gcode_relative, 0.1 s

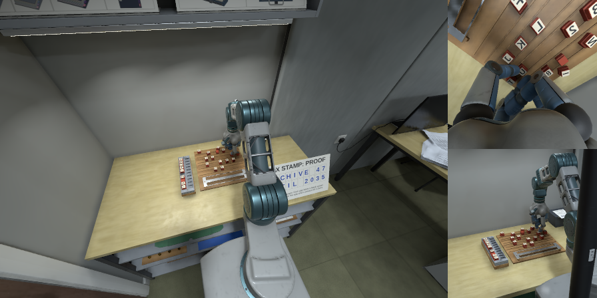R 664 -68 57, 0 0 -100, 100 0 0, 22, tips 0 -20 158, -23 0 97, 0 20 157, 15 0 128. Base. Camera 19 144 753, 68 -17 -71, -24 -97 0

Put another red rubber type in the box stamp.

G91 G1 X0.1 Y0.4 Z-3.1 A0.0 B0.0 C0.0 S21.5
